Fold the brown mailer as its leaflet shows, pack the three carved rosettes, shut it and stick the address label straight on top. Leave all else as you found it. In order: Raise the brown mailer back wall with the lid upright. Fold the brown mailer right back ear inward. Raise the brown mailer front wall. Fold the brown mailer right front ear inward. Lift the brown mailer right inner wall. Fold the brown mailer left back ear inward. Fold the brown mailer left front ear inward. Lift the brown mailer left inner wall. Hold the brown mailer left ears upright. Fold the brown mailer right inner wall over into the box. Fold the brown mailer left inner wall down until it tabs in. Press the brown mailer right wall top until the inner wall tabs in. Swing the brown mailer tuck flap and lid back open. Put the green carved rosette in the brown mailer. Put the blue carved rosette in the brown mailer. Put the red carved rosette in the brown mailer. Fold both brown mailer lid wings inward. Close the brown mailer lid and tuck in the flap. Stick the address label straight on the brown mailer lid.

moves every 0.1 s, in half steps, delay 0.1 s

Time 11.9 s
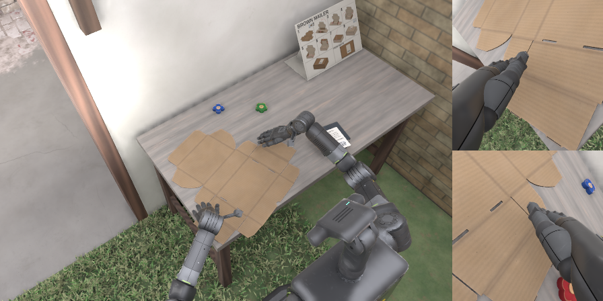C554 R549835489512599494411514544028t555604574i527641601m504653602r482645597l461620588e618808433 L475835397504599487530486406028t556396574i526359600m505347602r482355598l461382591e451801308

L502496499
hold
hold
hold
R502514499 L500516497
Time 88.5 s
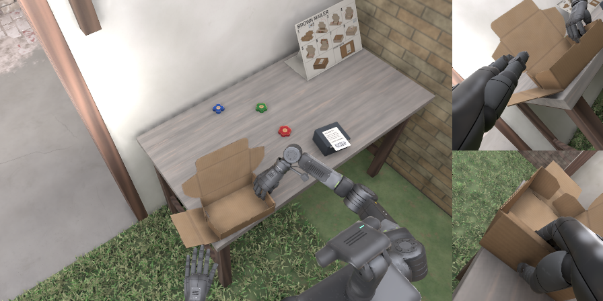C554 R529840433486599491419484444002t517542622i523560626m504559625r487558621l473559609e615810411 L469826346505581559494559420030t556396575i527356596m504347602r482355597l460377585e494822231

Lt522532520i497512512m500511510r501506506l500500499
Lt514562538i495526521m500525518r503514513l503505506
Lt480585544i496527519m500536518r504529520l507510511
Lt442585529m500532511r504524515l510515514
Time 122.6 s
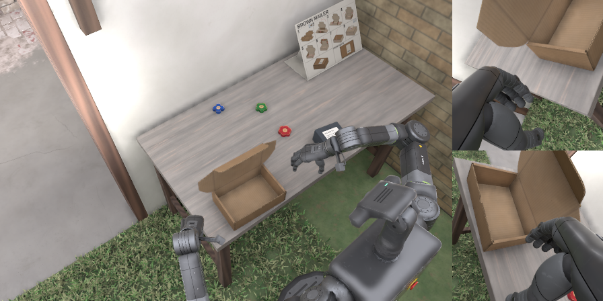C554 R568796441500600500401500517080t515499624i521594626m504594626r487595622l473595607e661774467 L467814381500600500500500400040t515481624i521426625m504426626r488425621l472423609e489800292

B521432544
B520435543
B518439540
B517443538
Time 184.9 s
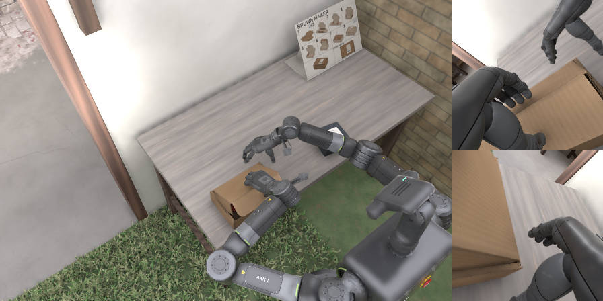C554 R522826466498600497400498493096t515488623i521605624m504606625r488607622l472604602e619790448 L521806423488598516557520420053t515488625i521419625m504419625r488419622l472417609e488783340

R488504494 L502500499t500500499
hold
R503498500
hold
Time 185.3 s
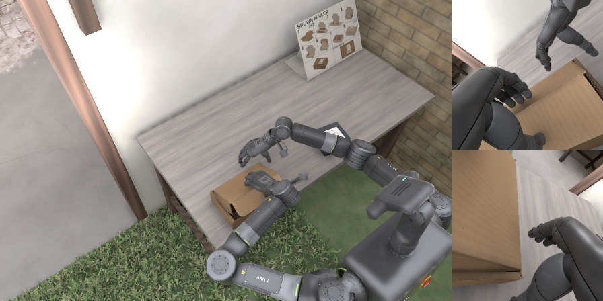C554 R520827466500600500401500487096t515488623i521605624m504606625r488607622l472604602e616789446 L522806423488598516557520420053t515488624i521419625m504419625r488419622l472417609e488783340

hold
hold
Lt500499501
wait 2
Lt501499500
hold
R500500497
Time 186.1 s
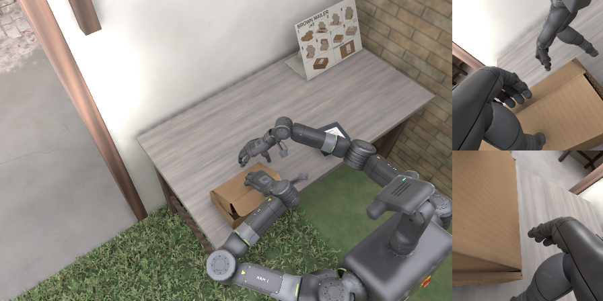C554 R520827466500600500401500487096t515488623i521605624m504606625r488607622l472604602e616789446 L521806423488598516557520420052t515487624i521419625m504419625r488419622l472417609e488783340

R498506487
R495514472500502500500
R497516468 Lt500501500
R502508472500502500500 L502500499501500502500
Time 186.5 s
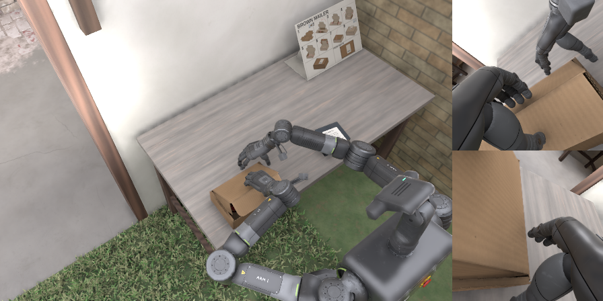C554 R519829462500600500401500488096t515488623i521605624m504606625r488607622l472604602e616791446 L521806423488598516557520420052t515487624i521419625m504419625r488419622l472417609e488783340

R506504484 L498506504506502505500
R504500492 L495516511514504510500
Ri502500500 L490522514522502514500t501499501
Ri502500500 L488522518527500517500
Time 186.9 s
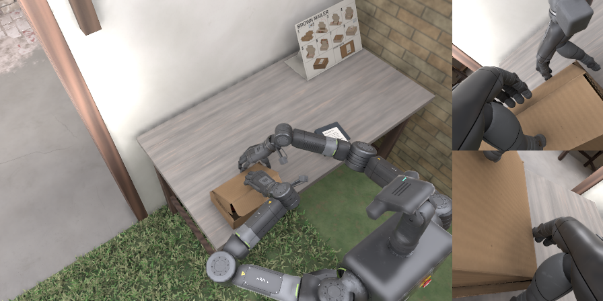C554 R520830460500600500401500489096t515488623i520606624m504606625r488607622l472604602e618792446 L520808425483596524554529421056t515491624i521419625m504419625r488419622l472417609e488786338

L488518518530500521500t501496500
Ri503500500 L490514517530500521500t501493500e501522484
L493510510522500514500t501492500
Lt501492500
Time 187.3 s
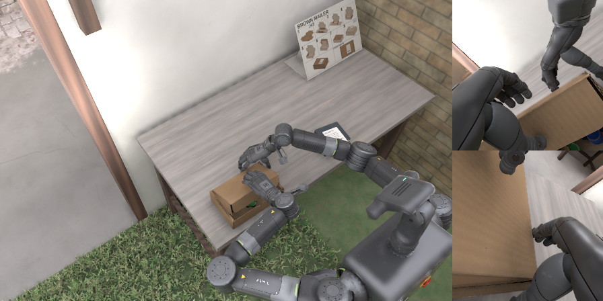C554 R520830460500600500401500489096t515488623i520605624m504606625r488607622l472604602e618792446 L518810429473588540549548428056t514490625i521419625m504419625r488419622l472417609e488790335

hold
Ri504500500 L498502501501500502500t501494500
Lt502494500
Ri504501500 L498500501
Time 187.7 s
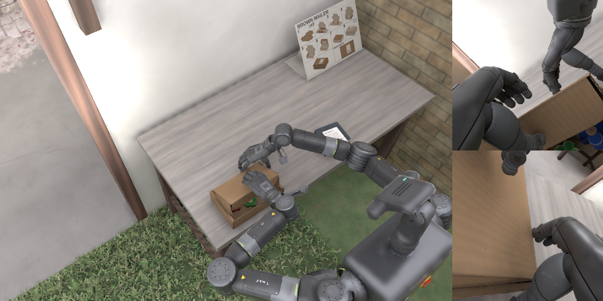C554 R520830460500600500401500489096t515488623i520605624m504606625r488607622l472604602e618792446 L518811429472587541549549428053t515488625i521419625m504419625r488419622l472417609e488790335

hold
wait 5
Ri503499500
hold
hold
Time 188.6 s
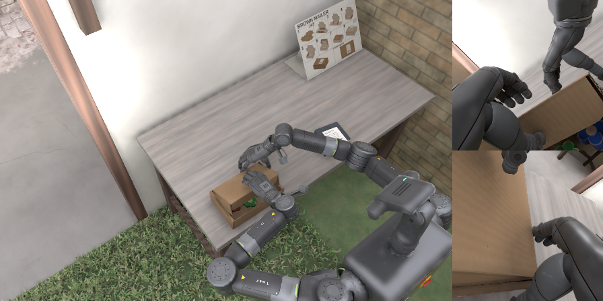C554 R520830460500600500401500489096t515488623i521606624m504606625r488607622l472604602e618792446 L518811429472587541549549428052t515487625i521419625m504419625r488419622l472417609e488790335

Ri503499501
hold
hold
hold
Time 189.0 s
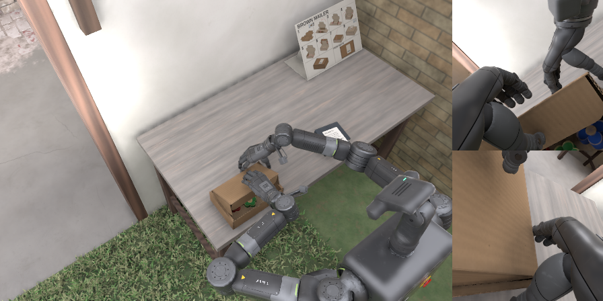C554 R520830460500600500401500490096t515488623i521607624m504606625r488607622l472604602e618792446 L518811429472587541549549428052t515487625i521419625m504419625r488419622l472417609e488790335

Ri503497501
Ri503496501 Lt502496499
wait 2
Lt502497500
hold
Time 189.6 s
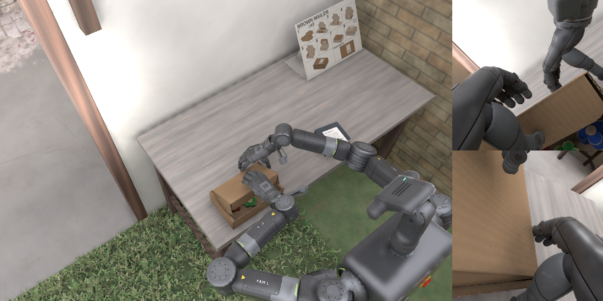C554 R520830460500600500401500490096t515488623i521605624m504606625r488607622l472604602e618792446 L518811429472587541549550428052t515486624i521419625m504419625r488419622l472417609e488790335

hold
Lt502497501
Lt502498501
Ri503497501
Ri503496501
Ri503494502
Ri502494502
Ri502493502
Ri502493502
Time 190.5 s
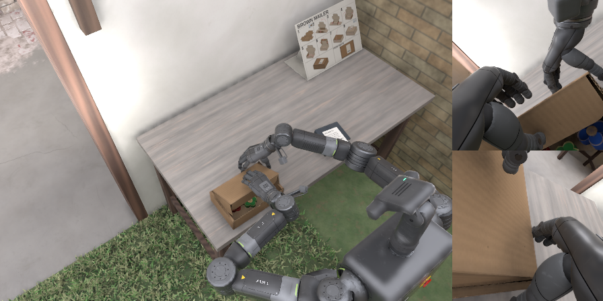C554 R520830460500600500401500489096t515488623i521602625m504606625r488607622l472604602e618792446 L518810429472587541549549428053t515487624i521419625m504419625r488419622l472417609e488790335

Ri502493502
Ri502493502 L500512500500498500500
L503524498499498498500t501498500
L502532496496498498500
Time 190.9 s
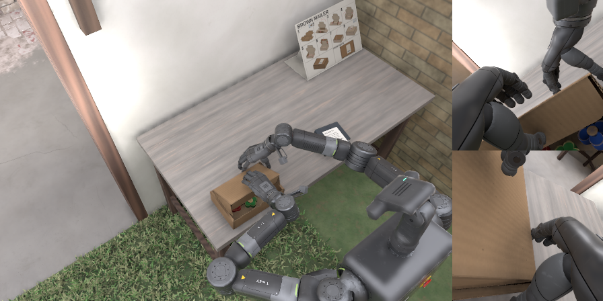C554 R520830460500600500401500489096t515488623i521598626m504606625r488607622l472604602e618792446 L518812429472587540550549428053t516487624i521419625m504419625r488419622l472417609e488791335

L502534496
L502534496499498498500
Ri501498500 L502532496498498497500t500499500i500498500m500498500r500498500l500498500
L502522496491500494500t500501500i500497500m500497500l500497500
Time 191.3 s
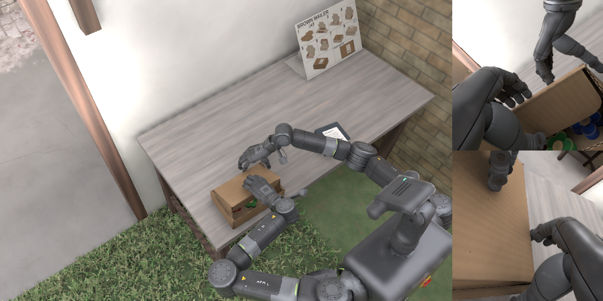C554 R520830460500600500401500489096t515488623i522596627m504606625r488607622l472604602e618792446 L519818428473588538551547428054t516488625i521419625m504418625r488418622l472416609e489794334

Ri501499500 L502514496483500490500l500498500
L504504495481500487500t500502500i500495500m500496500r500496500l500496500e495482511
Ri501498501 L504502495480500485500r500497500l500498500
L504502495477500485500t500503500i500494500m500495500r500495500l501498500
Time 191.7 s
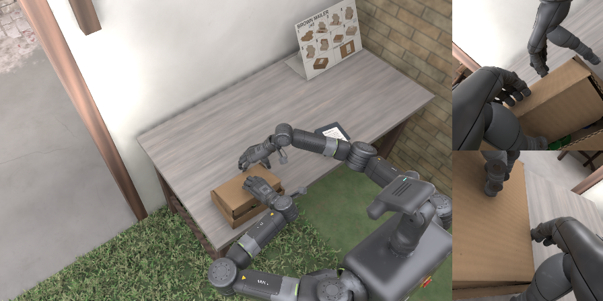C554 R520830460500600500401500489096t515488623i521597626m504606625r488607622l472604602e618792446 L520820426480594529554535423067t515494624i521413625m504412625r488414622l472412609e489792336

Ri501498500 L504500495477500485500t500501500i501495501m500497501l501498499
L504500495477500485500t500503500i501492501m500494501r500495500l500495498
Ri500499500 L504502495478500483500m500496501
Ri500499501 L505506494483500487500t500503500i500495499m501496500r500496500l499494498
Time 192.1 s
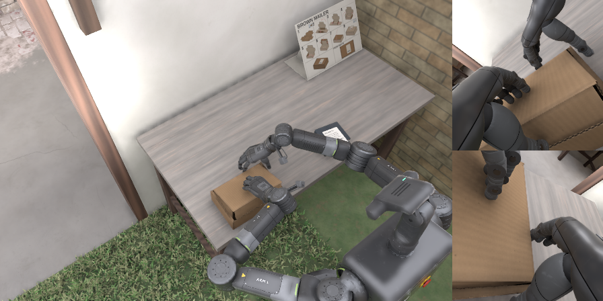C554 R520830460500600500401500489096t515488623i521596626m504606625r488607622l472604602e618792446 L520819425488598517556521420076t515497624i521406626m504406625r488410622l473411609e489790337

L506514491
Ri501499500 L506520491i499500500
Ri501500499 L504522492i500503500m500501500
Ri501502499 L504524495501500502500m500502501
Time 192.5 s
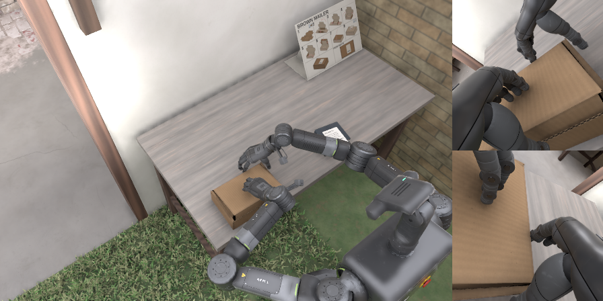C554 R520830460500600500401500489096t515488623i521595627m504606625r488607622l472604602e618792446 L521822424492599512557515419081t515500624i521404625m504403625r487407622l472405607e489790338

Ri500502500 L505526494505500504500i500503500m500503501
Ri500499501 L505524494506500505500m500503501
Ri500499500 L504520495506500505500m500504500
Ri500500499 L503516498504500502500
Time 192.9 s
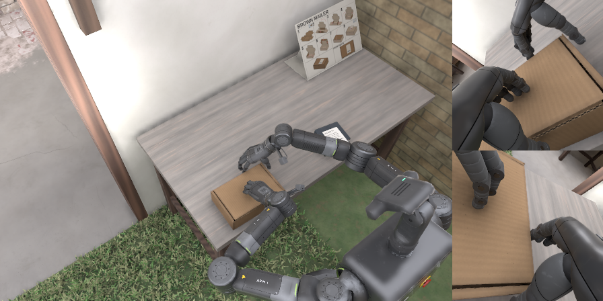C554 R520830460500600500401500488096t515488623i521597627m504606625r488607622l472604602e618792446 L522826423488598516556520420079t515500624i521407625m504404625r487407622l472405607e489793336

Ri500503499 L503512498m500505500
Ri500508498
Ri500508498 Lm500505501
hold
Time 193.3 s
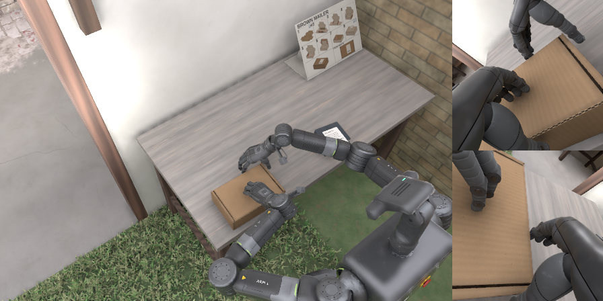C554 R520830460500600500401500488096t515488623i521602625m504606625r488607622l472604602e618792446 L522827423488598518556521420079t515500624i521407625m504405625r487407622l472405607e489794336

Lm500506501
Ri500501500
hold
Lm500506500
hold
Lm500506500
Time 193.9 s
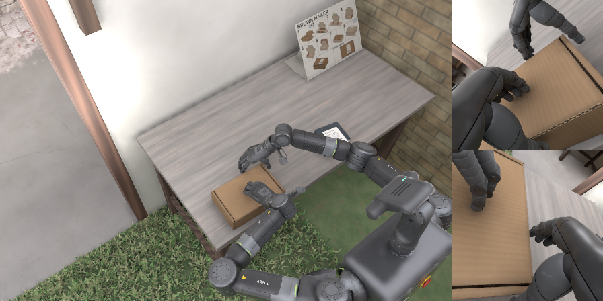C554 R520830460500600500401500488096t515488623i521606624m504606625r488607622l472604602e617792446 L522827424487598518556522420078t515500624i521407625m504406625r487407622l472405607e489794336

hold
hold
hold
hold
hold
Lm501505501
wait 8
Lm500505500
hold
hold
hold
hold
hold
hold
Lm500504500
hold
Lm500503501
hold
R502492499e498500494 L503500498e506508498
R502476499e493496483 L503484498e521526492
